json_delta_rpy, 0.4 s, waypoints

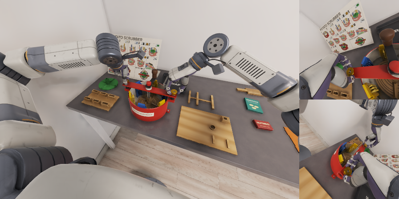R 495 37 160, 0 1 -100, -28 96 1, 24, tips 16 28 124, 24 66 125, 5 66 125, -10 42 56, -22 42 51. L 492 293 162, 1 0 -100, -89 -45 -1, 24, tips 15 -28 124, 23 -67 125, 5 -67 124, -10 -43 56, -22 -42 51. Base. Camera 124 28 478, 65 23 -73, 34 -94 0

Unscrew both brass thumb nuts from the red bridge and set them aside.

{"right": {"position": {"x": -0.8, "y": 5.0, "z": -1.0}, "rotation": {"roll": -0.2, "pitch": 0.2, "yaw": -0.2}, "grip": 0.27, "thumb": {"thumb_x": 0.0, "thumb_y": -2.3, "thumb_z": 0.1}, "index": {"index_x": 0.0, "index_y": 2.1, "index_z": 0.1}, "middle": {"middle_x": 0.0, "middle_y": 2.1, "middle_z": 0.1}, "ring": {"ring_x": -0.3, "ring_y": -0.2, "ring_z": 0.0}, "little": {"little_x": 0.5, "little_y": -0.4, "little_z": 0.3}}, "left": {"position": {"x": 5.8, "y": 2.0, "z": -1.1}, "rotation": {"roll": 0.2, "pitch": 0.4, "yaw": -0.1}, "grip": 0.27, "thumb": {"thumb_x": 0.0, "thumb_y": 2.4, "thumb_z": 0.1}, "index": {"index_x": 0.0, "index_y": -2.0, "index_z": 0.1}, "middle": {"middle_x": -0.1, "middle_y": -1.9, "middle_z": 0.0}, "ring": {"ring_x": -0.1, "ring_y": -0.3, "ring_z": -0.4}, "little": {"little_x": 0.4, "little_y": 0.0, "little_z": 0.0}}}
